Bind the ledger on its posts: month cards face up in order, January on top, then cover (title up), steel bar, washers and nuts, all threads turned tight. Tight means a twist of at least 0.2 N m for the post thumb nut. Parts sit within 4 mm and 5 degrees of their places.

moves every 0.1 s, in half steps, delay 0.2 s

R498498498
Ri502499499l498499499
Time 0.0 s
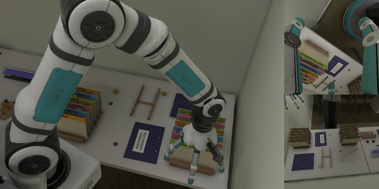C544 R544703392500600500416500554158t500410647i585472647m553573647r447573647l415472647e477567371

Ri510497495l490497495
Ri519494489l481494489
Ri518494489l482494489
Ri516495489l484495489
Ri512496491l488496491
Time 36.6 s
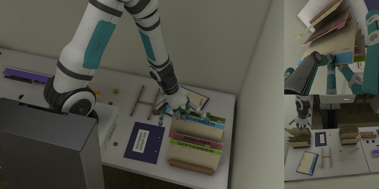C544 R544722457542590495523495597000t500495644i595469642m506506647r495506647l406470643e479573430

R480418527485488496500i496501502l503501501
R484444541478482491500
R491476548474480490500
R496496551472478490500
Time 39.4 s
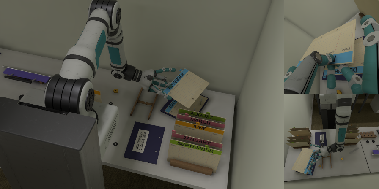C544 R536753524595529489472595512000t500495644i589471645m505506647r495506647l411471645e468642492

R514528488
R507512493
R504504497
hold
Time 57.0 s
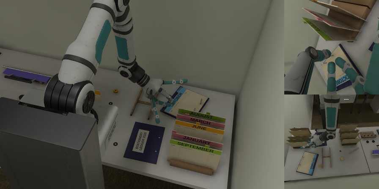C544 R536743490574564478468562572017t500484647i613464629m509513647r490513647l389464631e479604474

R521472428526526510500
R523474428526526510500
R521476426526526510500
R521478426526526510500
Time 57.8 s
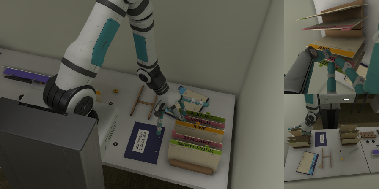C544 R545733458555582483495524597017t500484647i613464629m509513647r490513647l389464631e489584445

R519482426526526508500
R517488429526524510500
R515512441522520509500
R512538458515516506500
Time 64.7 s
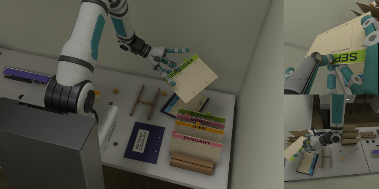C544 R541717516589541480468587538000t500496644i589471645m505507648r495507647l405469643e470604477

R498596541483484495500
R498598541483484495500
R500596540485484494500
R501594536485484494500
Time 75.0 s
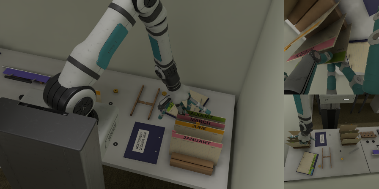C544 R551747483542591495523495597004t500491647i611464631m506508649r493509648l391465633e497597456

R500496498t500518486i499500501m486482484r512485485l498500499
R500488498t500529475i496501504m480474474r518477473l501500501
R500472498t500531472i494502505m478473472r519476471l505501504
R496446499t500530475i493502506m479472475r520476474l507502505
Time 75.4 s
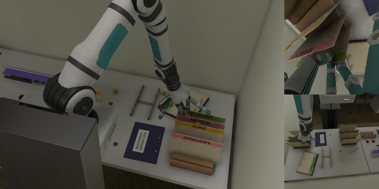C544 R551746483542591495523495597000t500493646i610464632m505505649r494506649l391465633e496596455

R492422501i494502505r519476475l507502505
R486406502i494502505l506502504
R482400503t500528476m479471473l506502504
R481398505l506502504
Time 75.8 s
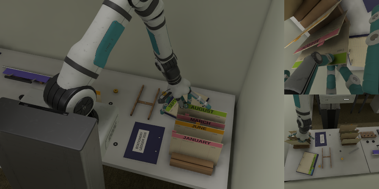C544 R550733483542591495523495597000t500496644i603466637m504506649r494506647l398467638e489585448

R481400507l506502504
R480414513491496497500
R477436522485488494500
R480476531478482491500
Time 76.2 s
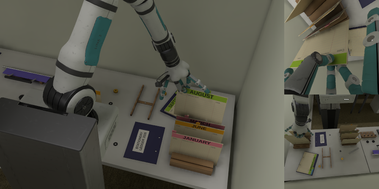C544 R546711484542590494522496597000t500496644i600467640m504506650r494506647l405469642e477575439

R487514534474480490500
R489540536474478490500
R489548534474476490500
R489550532474478490500
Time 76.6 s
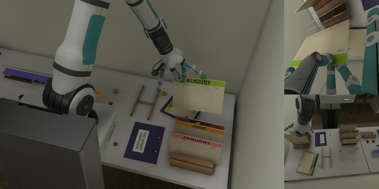C544 R542709491549586486509512599000t500496644i600467640m504506650r493506647l406469643e475579447

R489548532474478490500t499527477m478470472
R488548530474476490500
R490546530474476490500
R490544530474478490500
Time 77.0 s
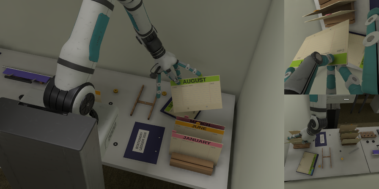C544 R540720499559578478493532595000t500496644i600467640m504506649r493506647l406469643e477589461

R490542528474478490500
R490542526474476490500
R489540524474476490500t499527477r520476476
R491536524474478488500
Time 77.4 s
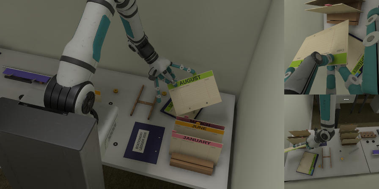C544 R538729506568568474480551584000t500496644i600467640m504506650r493506647l406469643e476601473

R493536523474478488500
R493534521474476490500
R493532519474476490500
R493530517474478490500
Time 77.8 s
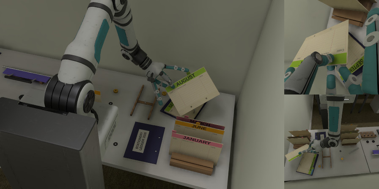C544 R537738511578557474472569567000t500496644i600467640m504506650r493506647l406469643e473614482

R494530515474478490500t499527477m478470471
R495528517474476490500t499527477
R494526515474476490500t499527477r519477476
R494526515474478490500t499527477
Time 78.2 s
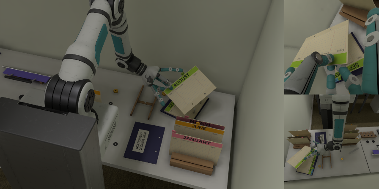C544 R536744516586546478468583546000t500496644i600467640m504506650r493506647l406469643e470625488

R494526515474478490500t498527477
R498532512474476490500t498527477
R502536510476478491500t498527477m478469470r519477477
R510544500485484494500t498527477
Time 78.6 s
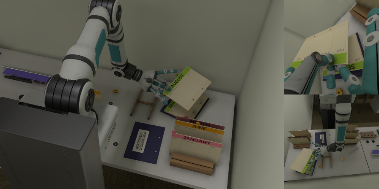C544 R534750520592535485468592522000t500496644i600467640m504506650r493506647l406469643e468636491

R519548491491492497500t498527477
R518538487t498527477m477469470
R513522490t498527477
Rt498527477
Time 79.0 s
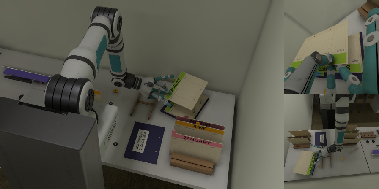C544 R537760520595530490470595509000t500496644i600467640m504506650r493506647l406469643e470646492

R502500498t498527477
Rt498527477
Rt498527477
Rt498527477
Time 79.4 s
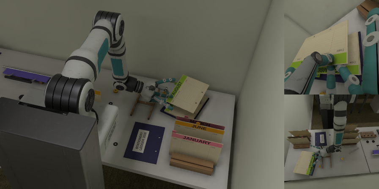C544 R538762520595531491470595509000t500496644i600467640m504506650r493506647l406469643e470647492

R502500498499502506500t498527477m477469469
R502500500498506512500t498527477
R502500500496508515500t498527477
R502502500496506513500t498527477
R502508500499504508500t497527478r519478478
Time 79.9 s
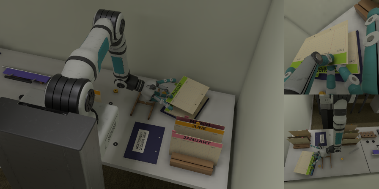C544 R538763520592537487464593509000t500496644i600467640m504506650r493506647l406469643e471644492

R502514498t497527478
R499518496t497527478
R500518498t497527478
R502520500t497527477
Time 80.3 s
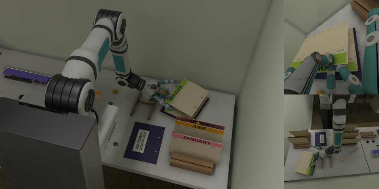C544 R538766519590541485460591509000t500496645i600467640m504506650r493506647l406469643e472646492

R502526498t497527477
R501524496500500502500t497527477
R501518496503498504500t497527477m477469468
R502510498505498505500t497527477
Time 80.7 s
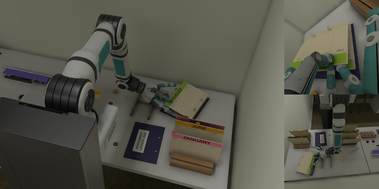C544 R538771520590541484460591509000t500496644i600467640m504506650r493506647l406469643e472651492

R502502498503500506500t497527477
Rt497527477
R501498496t497527477
Rt497527477
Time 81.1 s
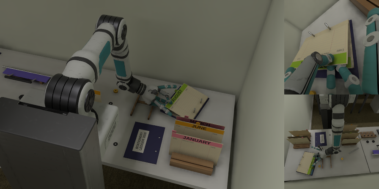C544 R538773520589544486457590510000t500496645i600467640m504506649r493506647l406469643e473651492

Rt497527477
Rt498521484m481475478r515483485
Rt499508495m493491494r506494495
R500500498t500499500m500500499r500501500
Rm501501498
Rr500500499
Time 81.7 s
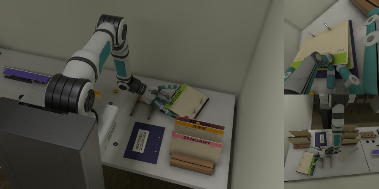C544 R538773519589544486457590510001t500494645i600467640m505507650r492508648l406469643e473651491

R500500500t500500499m500500498r500500499
R498500500t500497499m501501498r499501499
R494498503t500492500i504499497m504506497r497504499l494498496
R489496506t500489501i507498495m505506497r498504499l489497493
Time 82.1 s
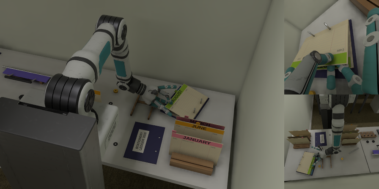C544 R538773520589544486457590510005t500493645i600467640m506509648r491509648l406469643e473651492

R478494514t500493502m503504499l489497492
R465486522t500498502i507498494r500502500l490497492
R453460525502502500500i506498495m500499501
R447434524504504501500i506498494r501500500l494498495
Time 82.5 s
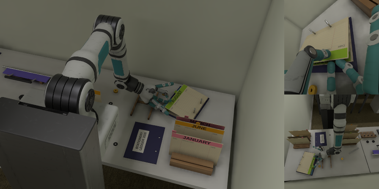C544 R533772523589544486457590510018t500483646i606466635m510514646r490513647l396466637e469650493

R437426512510510502500
R427432497517516505500
R421438488523522507500t500499500
R420440482526526508500i502499498l496499497
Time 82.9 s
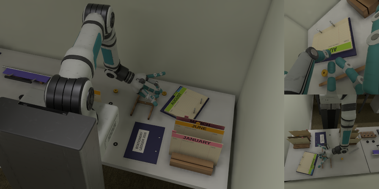C544 R519758526587547483456588520016t500485647i609465633m510513647r490513647l393465634e460636492

R420442480526526508500
R420444480526526508500l496499496
R420444480526526508500l497499497
R420444480526526508500i504499496
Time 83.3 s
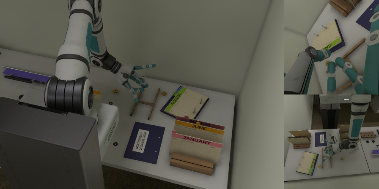C544 R501745522580556478458579545017t500484647i608465634m510513647r491513647l390464631e450620488

R418448478526528508500
R418454480526528508500
R420460480526526508500
R420464480526526508500
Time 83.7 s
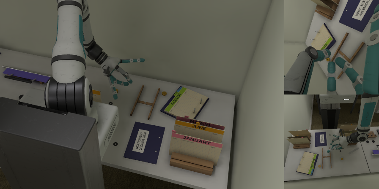C544 R482734518572565475464565567017t500484647i608465633m510513647r491513647l388464629e442606481

R420470480526526508500
R420474480526526508500
R420480480528526508500
R418486478528526508500
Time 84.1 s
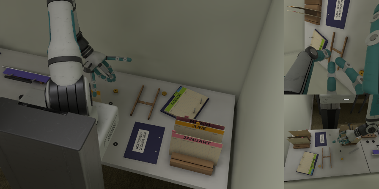C544 R464728514564573476476549584017t500484647i608465634m510513647r491513647l388464629e435597474

R420490478526526508500
R420494480526526508500
R420498480526526508500
R420500480526524508500
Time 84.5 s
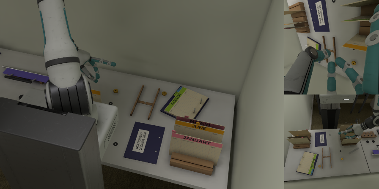C544 R445726510555581481491529595017t500484647i608465634m510513647r491513647l388464629e429592467

R420500480526524508500
R420502478526526508500
R420504478526526510500
R424506479524522509500
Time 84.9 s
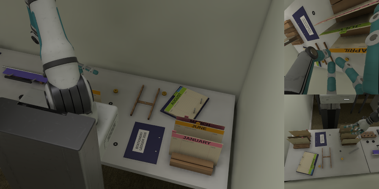C544 R427727506548587488509509599017t500484647i608465634m510513647r491513647l388464629e423589461

R441528483519518507500
R462550488513512504500
R483548495
R498532498
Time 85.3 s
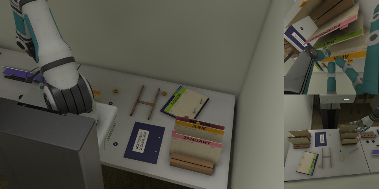C544 R413733503543590494523495597017t500484647i608465634m510513647r491513647l388464629e416591460

R504514497500500502500
hold
R502498498
hold
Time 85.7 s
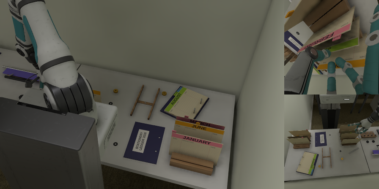C544 R412738503542590494523495597017t500484647i608465634m510513647r491513647l388464629e414594462

R502500498
R502506498
R504516497
R504528497
R504534497
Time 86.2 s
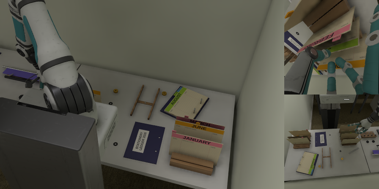C544 R412739503542591495523495597017t500484647i608465634m510513647r491513647l388464629e414595463

R504528497
R504516497
R502506498
R502500498
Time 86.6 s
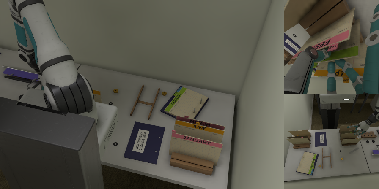C544 R413746503542590494523495597017t500484647i608465634m510513647r491513647l388464629e412599466

hold
Rt500502500i505498495m499499500r501498500
Rt500506500m497496500r503496500
Rr503496500
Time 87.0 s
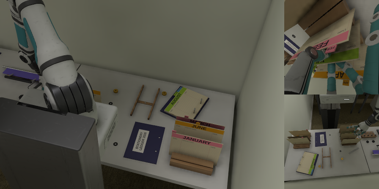C544 R413746503542590494523495597017t500484647i608465634m510513647r491513647l388464629e412599466

Rt500506500i504499496m497496500r504495500
Rt500506500m496495500r504495500
Rt500506499r505494501
Rm495494501r505494501
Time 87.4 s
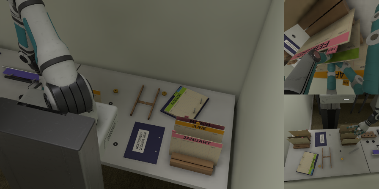C544 R413746503542590494523495597006t500490647i609464632m507509647r493509648l388464629e412599466

Rt500507496i503499497m493492497r506493495
R502496498t500519486i501500499m487484486r513483484l505501504
R502486498t500530475i498501502m482477474r519476473l506502505
R502470498t500531472i495501504m481476472r520474471l506502505
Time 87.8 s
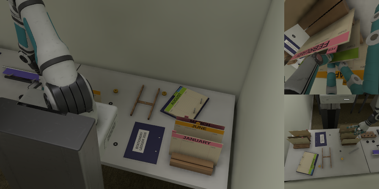C544 R413746503542590494523495597001t500493647i609465633m506506650r494506650l388464629e412599466

R505442495t500530474i495501504m481475474r520474473l506502505
R511416494t500529476i495501504l506502505
R515400494i496501503l506502504
R519394493i497501502l506502504
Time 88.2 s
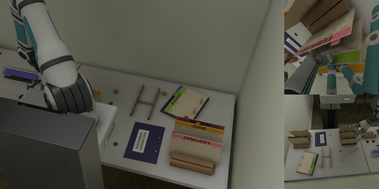C544 R414737503542591495523495597000t500496645i604466637m506507647r495507648l395466635e416591460

R521392493l506502504
R525394494498500498500i499501501l507502504
R542408500491496497500i497501502l507502504
R566430506487490496500l506502503
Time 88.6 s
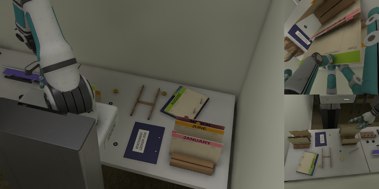C544 R418714502542591495523495597000t500496645i600467640m506507647r495507648l402468640e426578447

R585470513481484493500i499500501l505502503
R598506519476480489500i499500500l504501502
R603526525476478489500
R603530525476478489500
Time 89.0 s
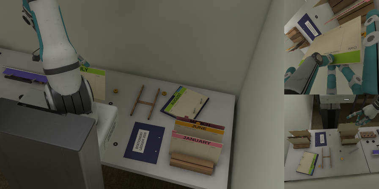C544 R433703504546588488514506599000t500496645i598468641m506507647r495507648l409470644e433576446

R602532521476478489500i497501502
R600532521476478489500i495502503
R600532521476478489500
R600532521476476489500
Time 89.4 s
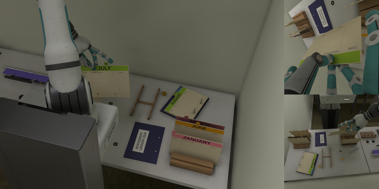C544 R456709509554582480499524597000t500496645i596468642m506507647r495507648l411471645e438582458

R600532521474476490500
R600534521474476490500
R596538522474476490500
R590542521474474488500
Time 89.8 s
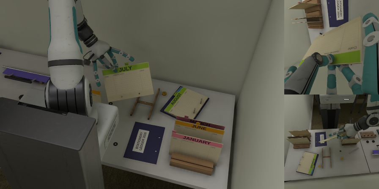C544 R478716514563573475485544589000t500496645i593470644m506507647r495507648l411471645e445591469

R584544518474474488500
R579544516474474490500
R575544515474474490500
R571546515474474488500
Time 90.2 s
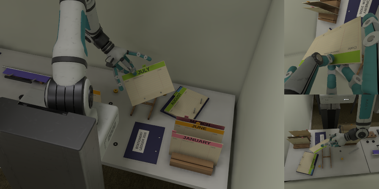C544 R498725519573563473474562574000t500496645i592470644m506507647r495507648l411471645e452603479

R567548514474474488500
R563548513472474490500
R561548513472474490500
R561550513474474490500
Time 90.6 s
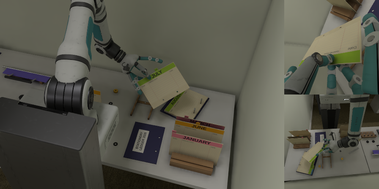C544 R514735522582551475467578553000t500496645i592470644m506507647r495507648l411471645e458616486

R560550511474474490500
R560550511474474490500
R560552509474474490500
R558556507476476489500
